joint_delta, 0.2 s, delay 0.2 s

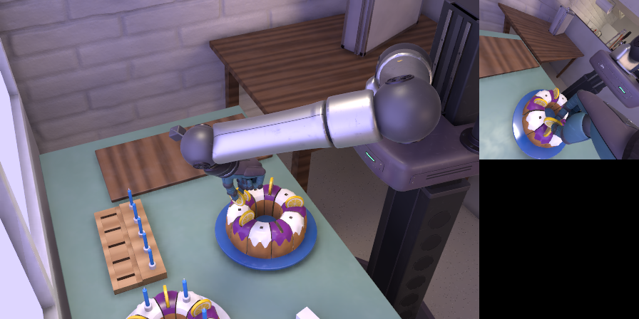R joints -56 70 -68 94 38 88 126, 438 39 173, 1 0 -100, -86 -51 0, 0, tips 15 37 125, 16 55 126, 7 43 71, -10 41 64, -22 39 57. Torso joints 818. Base. Camera 658 795 945, -21 -73 -65, -96 29 0

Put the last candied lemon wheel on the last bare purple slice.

R422474507610581535642500t501503499i500497499m500500501r500500500l500500500 B500500500
